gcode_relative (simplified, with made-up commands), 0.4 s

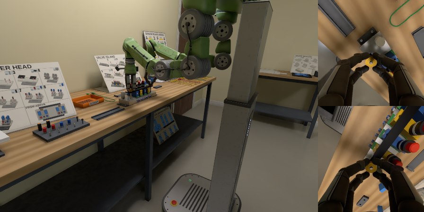R 515 -102 107, 0 0 -100, 82 57 0, 4, tips 18 -10 147, 18 10 147, -18 11 148, -18 -11 147. L 516 115 106, 0 0 -100, 77 -63 0, 5, tips 19 10 147, 18 -11 147, -18 -12 147, -18 12 147. Base. Camera -240 965 397, 50 -80 -34, -84 -55 4

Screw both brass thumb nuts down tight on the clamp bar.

T1 G91 G1 X-0.1 Y0.1 Z-3.2 A0.0 B0.0 C0.0 S0.0
T1 M100 (thumb) 0.3 6.9 -4.4
T1 M100 (index) 0.0 -12.1 -6.5
T1 M100 (middle) 0.0 -11.7 -6.6
T1 M100 (ring) 0.0 11.9 -6.3
T2 G91 G1 X-0.3 Y-0.1 Z-3.5 A0.0 B0.0 C0.0 S0.0
T2 M100 (thumb) 0.1 -3.3 -0.7
T2 M100 (index) 0.0 4.3 -1.7
T2 M100 (middle) 0.0 3.6 -1.6
T2 M100 (ring) 0.0 -3.4 -1.2
